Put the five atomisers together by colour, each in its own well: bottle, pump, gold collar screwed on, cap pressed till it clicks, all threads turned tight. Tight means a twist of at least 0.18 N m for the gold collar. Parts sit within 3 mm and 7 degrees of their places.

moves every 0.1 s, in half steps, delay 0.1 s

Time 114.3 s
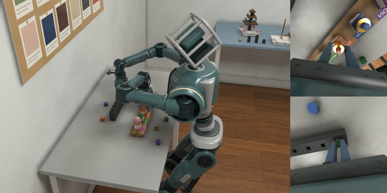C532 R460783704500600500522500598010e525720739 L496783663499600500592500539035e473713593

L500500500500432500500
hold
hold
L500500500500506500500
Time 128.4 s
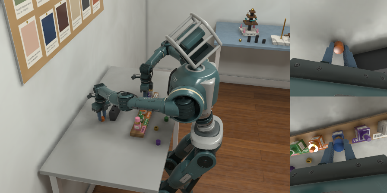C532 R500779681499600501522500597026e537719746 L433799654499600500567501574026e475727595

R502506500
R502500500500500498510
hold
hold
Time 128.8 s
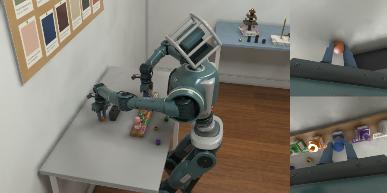C532 R500779681500600500522500597035e537718746 L432799654499600500567501574026e475727595

hold
R500490500 L500492500
R500474500 L502474500
R500464500 L500448500
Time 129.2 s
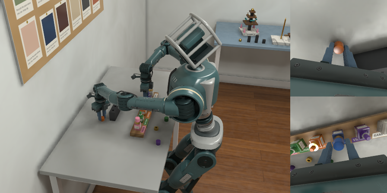C532 R500777681500600500522500597036e537718746 L432797655499600500567501574026e475726595

R500462500 L500420500
R500470500 L500418500
L500438500
L500464498
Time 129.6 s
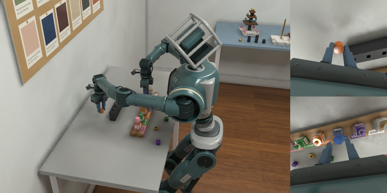C532 R500770681500600500522500597036e537715746 L432781655499600500567501574026e473718592

hold
L500498500
hold
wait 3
B497497500
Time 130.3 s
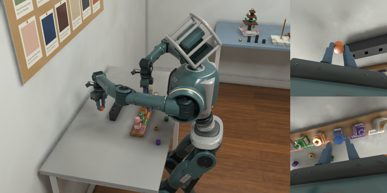C532 R500770681500600500522500597036e537715746 L432778654499600500567501574026e473715591

B492492500
B486486500
B480481500
B475476500
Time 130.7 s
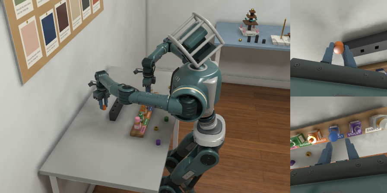C532 R505770684500600500522500597036e540715749 L437778658500600500567500574026e477716594

B471472500
B468469500
B466466500
B465465500
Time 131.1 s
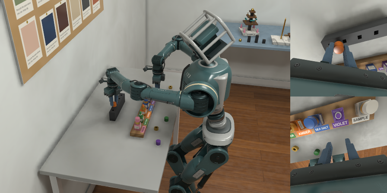C532 R521770694500600500522500597036e555715758 L453778667499600500567501574026e491716603

B464464500
B465466500
B466467500
B468470500
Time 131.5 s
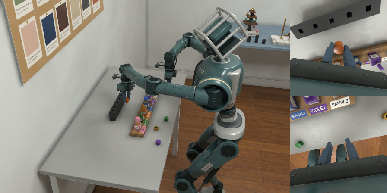C532 R540770705500600500522500597036e574715769 L472778679499600500567501574026e510716615

B472473500
B477477500
B481481500
B486487500
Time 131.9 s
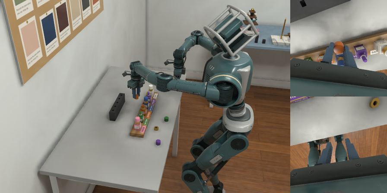C532 R554770714500600500522500597036e589715779 L486778688499600500567501574026e525715624

B492493500
R498500498
hold
hold
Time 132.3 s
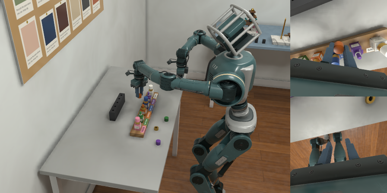C532 R557770716500600500522500597036e594715781 L490778689499600500567501574026e530715626

hold
hold
hold
R496506511500486500504 L501480496
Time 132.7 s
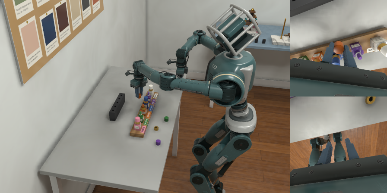C532 R557770716500600500522500597036e594715781 L489778689499600500567501574026e530716626

R491514526500466500500 L503460485
R483522548500442500500 L513456451
R476532566498418500500 L524464414
R473538574498406500500 L529484395
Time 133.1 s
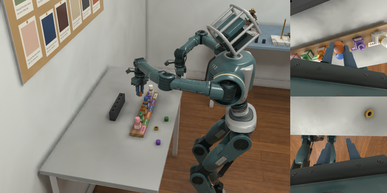C532 R554774724500600500489500599040e598716783 L491771682499600500567501574026e528711619

R472538577500402500500 L529506397
R472538579500400500500e530500511 L519520429499500496500
R472540579500400500500 L509522464
R473548572500408502500 L504516489
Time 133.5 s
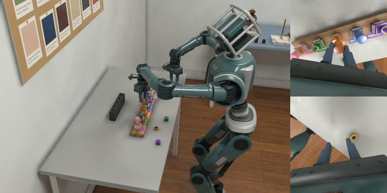C532 R549783741501600500425500566040e607718786 L496772664500600500567500574026e525710596

R477556563500420500500
R487546539500448500500
R495532515500476500500
R498516502
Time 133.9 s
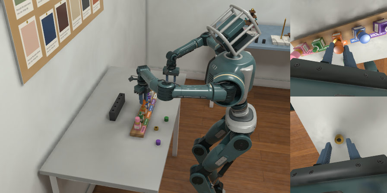C532 R545793752501600500403501523040e609720787 L496773663500600500567500574026e525711594

hold
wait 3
L502500498
hold
hold
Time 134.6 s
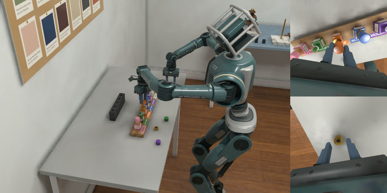C532 R545794752501600500402501522040e608721786 L496773663500600500567500574026e525711594

hold
R500518500 L498500498
R500534498 L497504496
R500530498 L497516496
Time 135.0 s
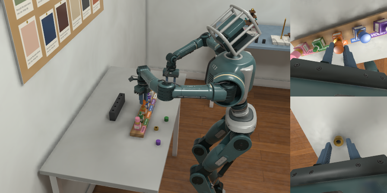C532 R545797752501600500402501522040e608721786 L496773663500600500567500574026e525711594

R498512500 L500528498
R500504500 L500530500
L500524500
L500522500
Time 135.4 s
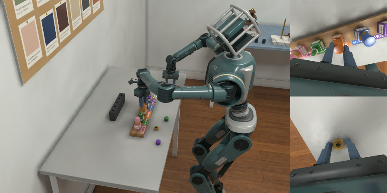C532 R545800752500600500402500522040e607723786 L496778662500600500567500574026e525713594

L500526500
L500528500
R498502500500500500500
hold
hold
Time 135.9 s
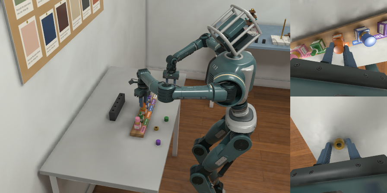C532 R545800752500600500402500522040e607723786 L496778662499600500567501574026e525713594

hold
hold
R494502501
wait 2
R496502501
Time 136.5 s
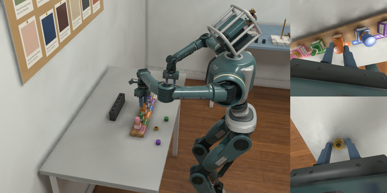C532 R545800752500600500402500522040e607723786 L496778662499600500567501574026e525713594

hold
hold
R498502500500500500460
hold
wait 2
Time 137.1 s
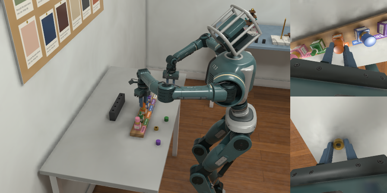C532 R545800752500600500402500522027e607723786 L496778662499600500567501574026e525713594

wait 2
L500522500
L500508500
L500502500500500498510
hold
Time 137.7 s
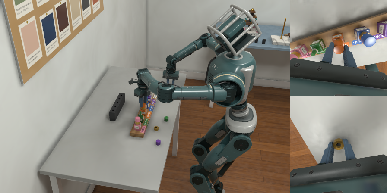C532 R545800752500600500402500522026e607723786 L496778662499600500567501574026e525713594

L500500500
hold
L500486500502500500505
L500466500
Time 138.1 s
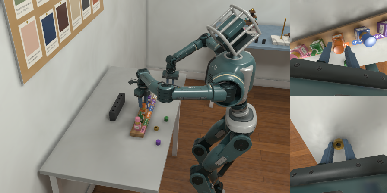C532 R544800752500600500402500522026e607723786 L496778662500600500567500574036e525713594

L508456488500478500500
L522464467498440500500
L531482449500412500500e511478441
L536506442500398500500e513488439
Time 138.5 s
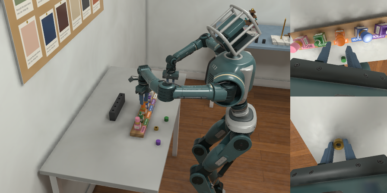C532 R544800752500600500402500522026e607723786 L498770659500600500550500587041e526709589

L540522442500392498500e516500436
L541528439500390498500e519506437
L539532440500392500500e523508437
L540540442500392500500
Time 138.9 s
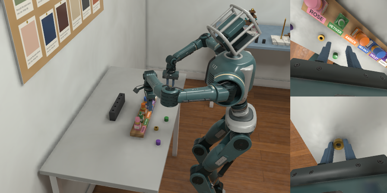C532 R544800752500600500402500522026e607722786 L506773646500600500473500596041e529708575

L536556444500396498500
L532576453500410498500
L522576467500436498500
L511556484500468500500
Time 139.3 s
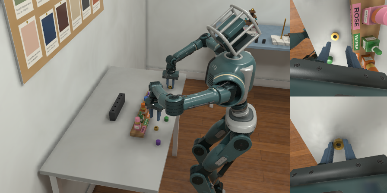C532 R544800752500600500402500522026e607723786 L514786634500600500414500551041e534713563

L503532495498490500500
hold
hold
hold
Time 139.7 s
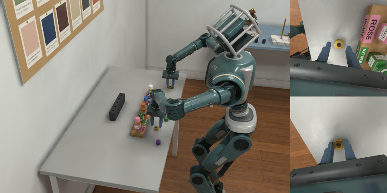C532 R544800752500600500402500522026e607723786 L516794632500600500407500538041e535717563

L498520500
L496538501
L498532500
L500514500500500500460
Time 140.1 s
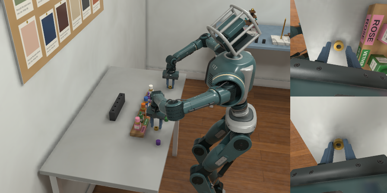C532 R544800752500600500402500522026e607723786 L515798632500600500407500538041e534719563

hold
hold
hold
R500498500 L498498500
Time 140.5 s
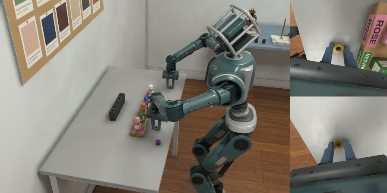C532 R544800752500600500402500522026e607723786 L515800632500600499407500538027e534720564

R498482498500496500500 L498484500
R492462491500488500500 L498466500500496500500
R475444466500460500500 L489438506500482500500e499466496
R454432441500430500500e441478481 L476416513500464500500e497458507
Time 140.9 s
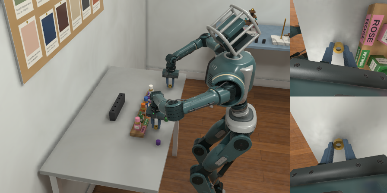C532 R544796751500600500402500518026e607722786 L515796632500600499407500537027e534718563

R443436425500410500500e423476470 L457414520500440500500e491462518
R440444418500400500500e417480461 L444426527500420500500e486470531
R437448416500396500500e416482453 L439440532498408500500e482474542
R437448416498396500500 L439454532498406500500
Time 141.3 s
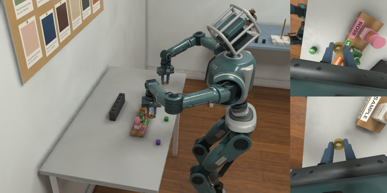C532 R532782736500600500410500455026e592717780 L506778636500600500400500494027e533710567

R437446414498394500500 L439470532500410502500
R437448414500394500500 L446486528500422502500
R437456414500394500500 L466506517500448500500
R439466416500398500500 L485518507500476502500
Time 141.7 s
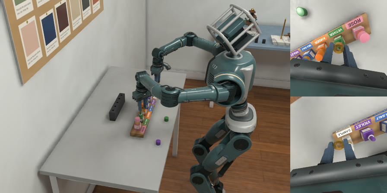C532 R518770718500600500469500405026e574713767 L494771643501600500425500434027e529708577

R447498425498408500500 L496514501500492502500
R453528436498420502500 L500504500
R471540463500450502500
R489534486500480502500
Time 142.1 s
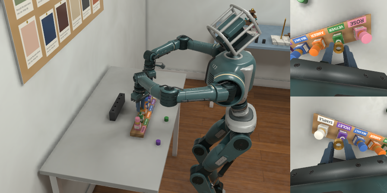C532 R506769701500600500538500407026e561713751 L492774644500600500433500426027e528709579

R498520498
hold
hold
hold
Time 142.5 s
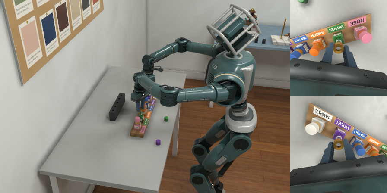C532 R504774699500600500546500411026e560716749 L492774644500600500433500426027e528709579

hold
hold
R504500499
hold
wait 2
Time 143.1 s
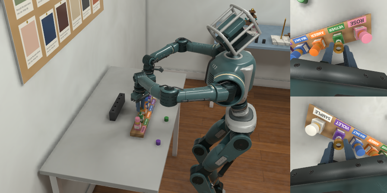C532 R505774699500600500546500411026e560716750 L492774644500600500433500426027e528709579

R500510500 L500510500
R502520500 L498522500
R502528500 L498530500
R500530500 L500530500
